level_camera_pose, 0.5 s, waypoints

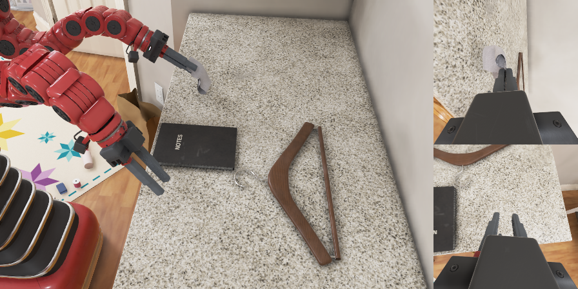R -105 632 525, 57 81 -15, -25 0 -97, 24. L -62 657 969, 86 47 -21, 45 -88 -11, 2. Camera 757, 1 70 71, 100 -1 0
R474658381557581485475500403024 L485664492586547479545412489002

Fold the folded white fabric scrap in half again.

L490665491584550476548413486000
